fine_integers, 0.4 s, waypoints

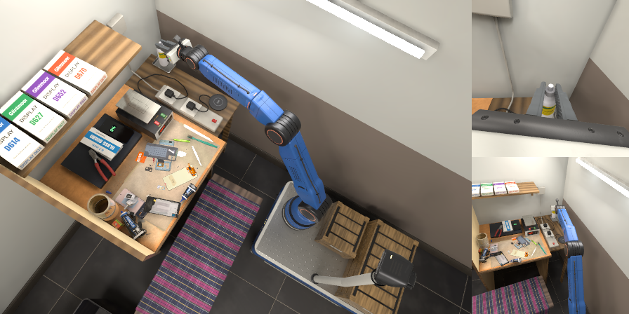R 1361 -276 180, 88 -17 -44, -19 -98 0, 23. Camera 657 494 1383, 7 -35 -93, -86 -49 12
136079,-27565,18012,25695,-2424,16084,2260

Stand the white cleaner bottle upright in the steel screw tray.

136365,-27651,17071,25664,-2466,16201,1738
